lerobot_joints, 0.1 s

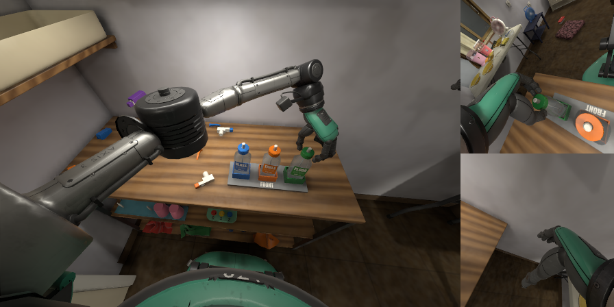R joints 68 88 -40 97 80 -77 18, 490 -498 351, 0 0 -100, 99 -17 0, 96, tips 15 -12 123, 21 106 124, 4 106 125, -13 107 122, -28 104 102. L joints 87 -14 -83 41 114 -82 -79, 450 -196 174, 0 1 -100, 65 76 0, 40, tips 15 -19 124, 24 -74 126, 6 -74 125, -10 -41 62, -21 -39 57. Torso joints 259. Base. Camera 127 8 546, 62 8 -78, 11 -99 -1
{"right_j1.pos": 67.8, "right_j2.pos": 87.6, "right_j3.pos": -39.6, "right_j4.pos": 96.7, "right_j5.pos": 80.1, "right_j6.pos": -76.8, "right_j7.pos": 17.8, "right_grip.pos": 100, "right_thumb_x.pos": 15.0, "right_thumb_y.pos": -12.0, "right_thumb_z.pos": 123.1, "right_index_x.pos": 21.1, "right_index_y.pos": 105.6, "right_index_z.pos": 124.2, "right_middle_x.pos": 4.0, "right_middle_y.pos": 106.3, "right_middle_z.pos": 125.3, "right_ring_x.pos": -12.5, "right_ring_y.pos": 106.7, "right_ring_z.pos": 121.6, "right_little_x.pos": -28.1, "right_little_y.pos": 104.4, "right_little_z.pos": 102.2, "left_j1.pos": 87.5, "left_j2.pos": -14.0, "left_j3.pos": -83.1, "left_j4.pos": 40.9, "left_j5.pos": 113.7, "left_j6.pos": -81.5, "left_j7.pos": -79.2, "left_grip.pos": 42, "left_thumb_x.pos": 15.2, "left_thumb_y.pos": -19.2, "left_thumb_z.pos": 124.3, "left_index_x.pos": 24.1, "left_index_y.pos": -74.4, "left_index_z.pos": 125.8, "left_middle_x.pos": 6.4, "left_middle_y.pos": -74.5, "left_middle_z.pos": 125.3, "left_ring_x.pos": -9.8, "left_ring_y.pos": -41.1, "left_ring_z.pos": 62.5, "left_little_x.pos": -21.1, "left_little_y.pos": -39.4, "left_little_z.pos": 57.0, "t1.pos": 258.7, "forward.pos": 0.0, "left.pos": 0.0, "turn_left.pos": 0.0}

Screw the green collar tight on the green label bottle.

{"right_j1.pos": 67.9, "right_j2.pos": 87.6, "right_j3.pos": -39.6, "right_j4.pos": 96.8, "right_j5.pos": 80.0, "right_j6.pos": -76.9, "right_j7.pos": 18.0, "right_grip.pos": 100, "right_thumb_x.pos": 14.9, "right_thumb_y.pos": -12.0, "right_thumb_z.pos": 123.1, "right_index_x.pos": 21.1, "right_index_y.pos": 105.6, "right_index_z.pos": 124.3, "right_middle_x.pos": 3.9, "right_middle_y.pos": 106.3, "right_middle_z.pos": 125.3, "right_ring_x.pos": -12.6, "right_ring_y.pos": 106.7, "right_ring_z.pos": 121.6, "right_little_x.pos": -28.2, "right_little_y.pos": 104.3, "right_little_z.pos": 102.2, "left_j1.pos": 87.9, "left_j2.pos": -3.2, "left_j3.pos": -86.3, "left_j4.pos": 60.1, "left_j5.pos": 110.3, "left_j6.pos": -66.2, "left_j7.pos": -55.1, "left_grip.pos": 42, "left_thumb_x.pos": 15.1, "left_thumb_y.pos": -19.2, "left_thumb_z.pos": 124.3, "left_index_x.pos": 24.1, "left_index_y.pos": -74.2, "left_index_z.pos": 125.9, "left_middle_x.pos": 6.3, "left_middle_y.pos": -74.5, "left_middle_z.pos": 125.2, "left_ring_x.pos": -9.9, "left_ring_y.pos": -40.9, "left_ring_z.pos": 64.2, "left_little_x.pos": -21.2, "left_little_y.pos": -39.5, "left_little_z.pos": 58.9, "t1.pos": 258.4, "forward.pos": 0.0, "left.pos": 0.0, "turn_left.pos": 0.0}
